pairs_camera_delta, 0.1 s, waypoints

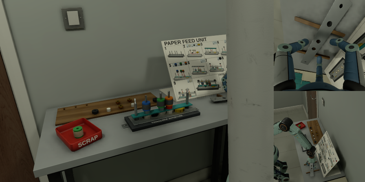R 451 -6 857, 7 94 33, -14 -32 94, 66, tips 0 -41 146, 35 21 146, -35 20 146. Base. Camera 357, -7 -94 -34

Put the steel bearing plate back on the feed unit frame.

position x=+0 y=-1 z=+0 rotation rx=+0.2 ry=-0.2 rz=-0.2 grip=+1 thumb thumb_x=+0 thumb_y=+0 thumb_z=+0 index index_x=+0 index_y=+0 index_z=+0 middle middle_x=-1 middle_y=+0 middle_z=+0 | base forward=+1 left=+0 turn_left=+0.0
